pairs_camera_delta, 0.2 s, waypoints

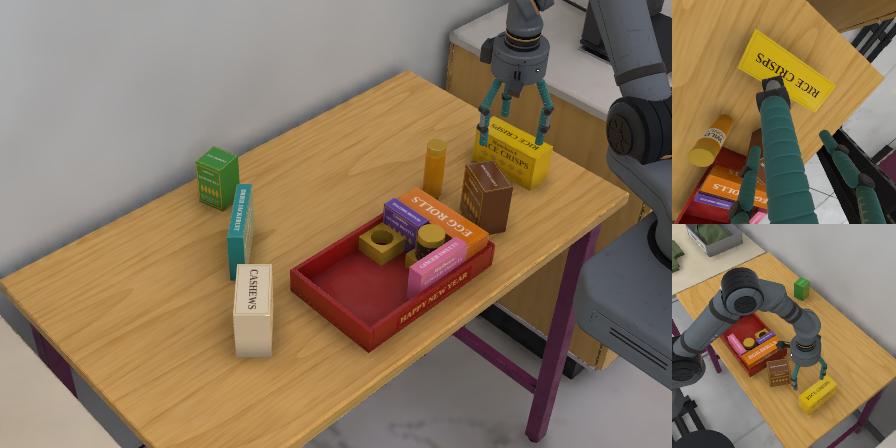R 334 -179 1857, 1 74 68, 87 -34 37, 107. Base. Camera 1216, 2 -75 -66

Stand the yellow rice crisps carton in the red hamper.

position x=+18 y=-15 z=+32 rotation rx=-0.3 ry=-6.7 rz=-4.6 | base forward=+0 left=+0 turn_left=+0.0
